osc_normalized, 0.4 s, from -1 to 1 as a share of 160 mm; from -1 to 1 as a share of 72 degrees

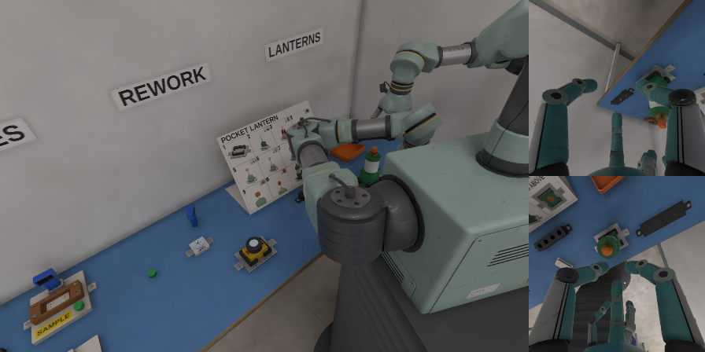R 485 -146 235, 11 0 -99, -55 -83 -6, 29, tips 0 -22 147, 19 11 147, -20 11 146. L 339 -147 171, 26 -32 -91, 11 95 -30, 64, tips 0 40 147, 35 -20 147, -35 -20 146. Base. Camera -207 374 717, 77 -10 -63, -21 -97 -10

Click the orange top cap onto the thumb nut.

[-0.275, -0.257, 0.320, 0.003, -0.190, 0.001, 0.59, 0.000, 0.000, 0.000, 0.000, 0.000, 0.000, 0.000, 0.000, 0.000, -0.002, -0.002, 0.000, 0.000, 0.000, 0.000, 0.09, 0.000, 0.000, 0.000, 0.000, 0.000, 0.000, 0.000, 0.000, 0.000, 0.000, 0.000, 0.000]
